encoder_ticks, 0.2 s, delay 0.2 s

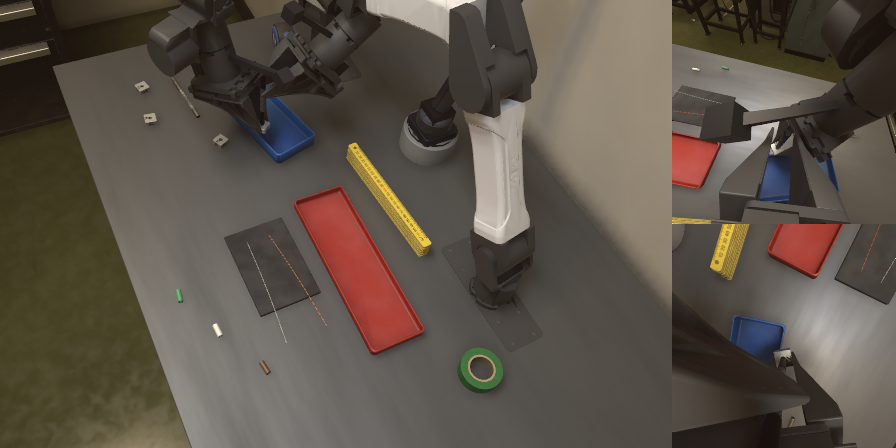R joints 24 10 109 64 73 77, 287 -98 78, -15 26 -95, 80 60 3, 19. L joints 81 29 81 63 141 -100, 281 -95 161, 78 4 -63, 4 -100 -1, 26. Camera 560 558 858, -32 -45 -83, -89 45 10
2324,2157,3287,2772,2876,2925,19,2974,2377,2973,2764,3647,913,26

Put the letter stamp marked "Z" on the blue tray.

2323,2157,3288,2766,2876,2925,9,2996,2376,2973,2794,3652,949,26
